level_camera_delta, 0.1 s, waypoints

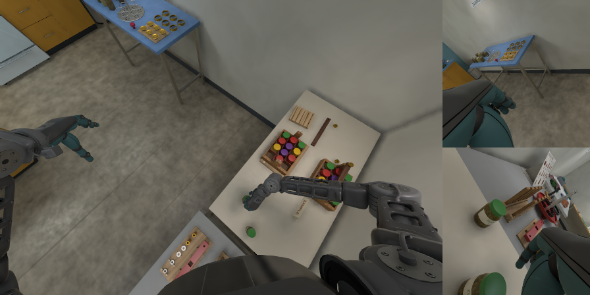R 150 870 3, -29 95 14, -43 0 -90, 38, tips 15 10 124, 15 83 126, 6 44 74, -10 41 66. L -411 432 178, 0 100 0, 18 0 -98, 96, tips 15 12 123, 21 -106 124, 4 -106 125, -13 -107 122. Base. Camera 1782, 0 94 34, 100 0 0

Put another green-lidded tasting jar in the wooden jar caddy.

R504528499499500500501t500500500i500500500m500500500r500501499 L500500500 B500500500
